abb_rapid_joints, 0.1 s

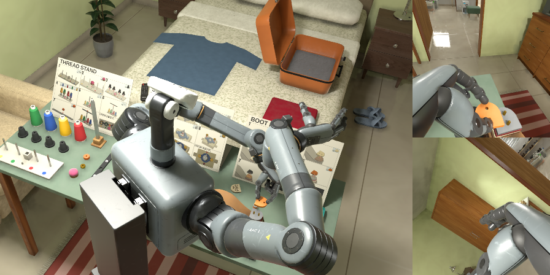R joints 7 125 31 139 -135 58 10, 507 -152 710, 80 60 4, 60 -80 -2, 96, tips 17 -13 122, 29 106 123, 6 107 125, -18 107 121. L joints 61 42 -82 78 -54 47 158, 466 -51 238, -58 -24 -78, -52 85 13, 12, tips 16 -27 124, 25 -66 125, 6 -45 65, -14 -43 58. Torso joints 829. Base. Camera -403 -667 1498, 49 54 -69, 78 -63 6
T_ROB_R: MoveAbsJ [6.8,125.1,31.3,139.2,-134.6,57.6,9.7], vmax, fine, tool0;
T_ROB_R: g_MoveTo 96.0;
T_ROB_R: Set_thumb [16.8,-12.7,121.9];
T_ROB_R: Set_index [29.1,106.0,123.5];
T_ROB_R: Set_middle [5.6,107.0,124.6];
T_ROB_R: Set_ring [-18.0,106.8,121.1];
T_ROB_L: MoveAbsJ [60.5,42.1,-81.5,77.8,-53.7,47.3,157.6], vmax, fine, tool0;
T_ROB_L: g_MoveTo 11.6;
T_ROB_L: Set_thumb [16.0,-27.0,123.6];
T_ROB_L: Set_index [25.2,-65.7,125.0];
T_ROB_L: Set_middle [5.6,-44.6,65.0];
T_ROB_L: Set_ring [-13.5,-42.7,57.7];
Set_torso [829.2];
Set_base [0.0,0.0,0.0];

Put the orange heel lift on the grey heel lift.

T_ROB_R: MoveAbsJ [6.8,125.2,31.3,139.2,-134.6,57.6,9.8], vmax, fine, tool0;
T_ROB_L: MoveAbsJ [59.8,43.3,-83.2,82.9,-55.3,43.2,162.7], vmax, fine, tool0;
T_ROB_L: g_MoveTo 0.0;
T_ROB_L: Set_thumb [17.4,-32.8,122.5];
T_ROB_L: Set_index [25.2,-60.4,123.7];
T_ROB_L: Set_middle [5.6,-44.6,65.1];
T_ROB_L: Set_ring [-13.5,-42.7,57.8];
